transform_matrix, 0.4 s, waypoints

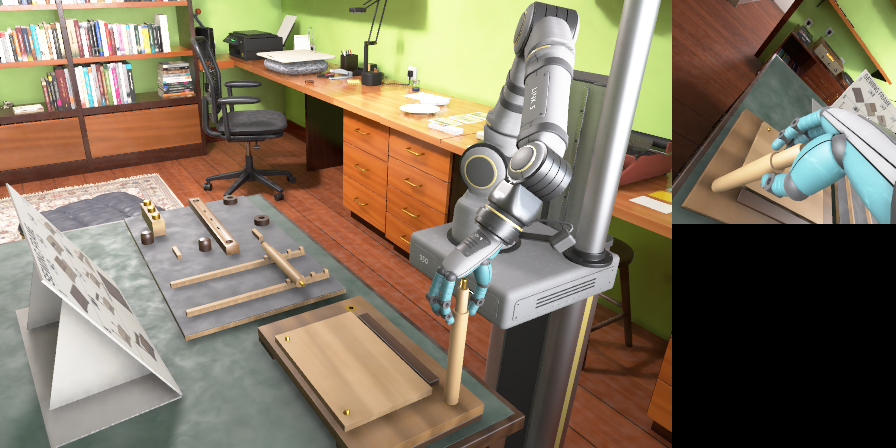R 362 270 190, 0 0 -100, 98 -19 0, 26, tips 11 19 104, 21 58 105, 5 57 105. Base. Camera 823 752 620, -44 -80 -42, -88 48 0
matrix: 0.189 0.982 -0.003 0.362 0.982 -0.189 -0.001 0.270 -0.001 -0.003 -1.000 0.190; gripper: 0.026; thumb: 0.011 0.019 0.104; index: 0.021 0.058 0.105; middle: 0.005 0.057 0.105
base: 0.000 0.000 0.000

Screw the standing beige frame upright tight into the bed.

matrix: -0.695 0.719 0.002 0.360 0.719 0.695 -0.001 0.271 -0.003 0.001 -1.000 0.190; middle: 0.005 0.059 0.105
